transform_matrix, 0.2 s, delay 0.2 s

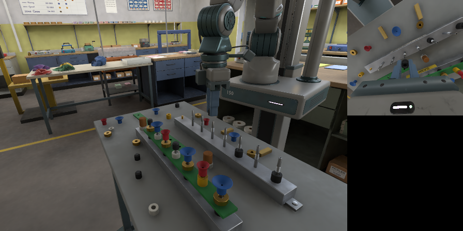R 490 92 124, 0 0 -100, 54 84 0, 19. Base. Camera 887 412 326, -58 -72 -40, -77 64 -4
matrix: -0.841 0.540 0.003 0.490 0.540 0.841 0.003 0.092 -0.001 0.004 -1.000 0.124; gripper: 0.019
base: 0.000 0.000 0.000

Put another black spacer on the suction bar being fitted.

matrix: -0.842 0.540 0.003 0.486 0.540 0.842 0.003 0.094 -0.001 0.004 -1.000 0.113; gripper: 0.015
